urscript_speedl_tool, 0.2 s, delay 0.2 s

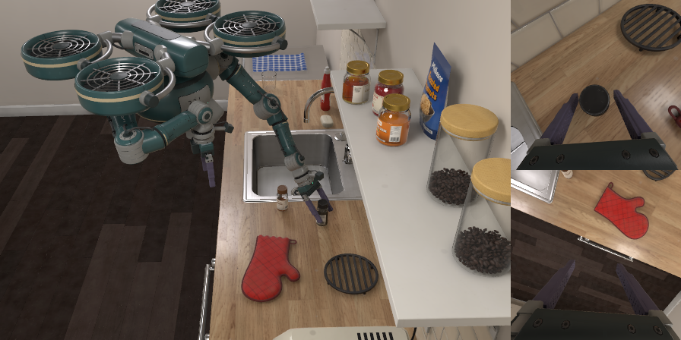R -175 993 1353, 3 100 2, 30 1 -95, 80. L 219 1293 1502, 48 81 -35, -59 0 -81, 68. Camera 1343, -2 59 81, 100 3 0

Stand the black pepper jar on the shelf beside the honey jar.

speedl(in_tool([0.000, 0.000, 0.000, 0.00, 0.00, 0.00]), a=5) # right
rq_move(0) # right
speedl(in_tool([-0.004, 0.000, 0.003, 0.00, 0.02, 0.01]), a=5) # left
rq_move(177) # left
